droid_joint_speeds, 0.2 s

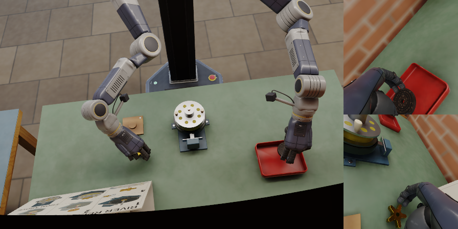R joints -17 59 62 55 -12 -86 -82, 631 -176 23, 0 -1 -100, 61 79 0, 54, tips 15 12 124, 23 81 125, 6 81 125, -10 40 66, -21 39 59. L joints 41 68 -67 49 67 -55 -15, 682 331 57, 0 0 -100, -97 26 0, 48, tips 15 -15 124, 24 -78 126, 6 -79 125, -10 -43 56, -22 -42 51. Torso joints 552. Base. Camera 1065 21 1023, -50 -6 -87, 4 99 -9

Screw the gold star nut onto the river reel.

[0.02, -0.03, 0.02, -0.05, 0.04, 0.06, -0.03, 0.44, 0.000, 0.000, 0.000, 0.000, 0.000, 0.000, 0.000, 0.000, 0.000, 0.000, 0.000, 0.000, 0.000, 0.000, 0.000, 0.00, 0.00, 0.00, 0.00, 0.00, 0.00, 0.00, 0.66, 0.000, 0.000, 0.000, 0.000, 0.000, 0.000, 0.000, 0.000, 0.000, 0.000, 0.000, 0.000, 0.000, 0.000, 0.000, 0.000, 0.000, 0.000, 0.00]
